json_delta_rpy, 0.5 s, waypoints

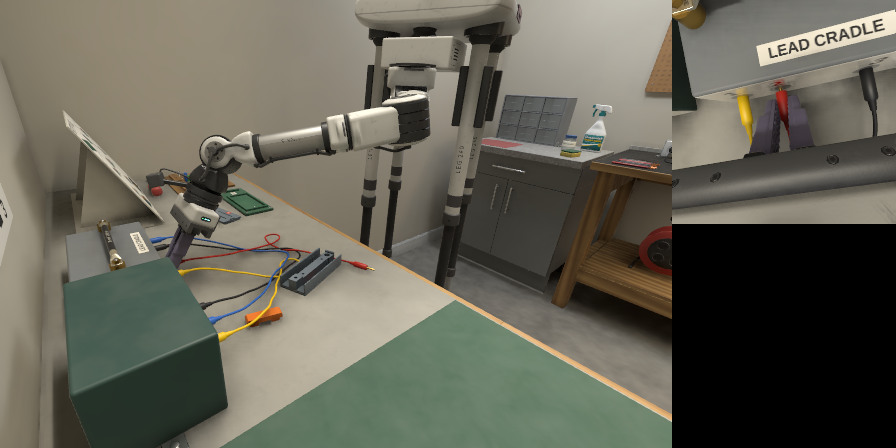R 909 -209 46, 49 -19 -85, -36 -93 0, 11. Base. Camera 1231 335 372, -80 -45 -40, -51 86 3

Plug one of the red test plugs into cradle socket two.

{"arm": {"position": {"x": 9.1, "y": -3.9, "z": -0.9}, "rotation": {"roll": -0.6, "pitch": -1.5, "yaw": 0.3}, "grip": 0.00}, "base": {"forward": -0.2, "left": 0.1, "turn_left": 0.0}}
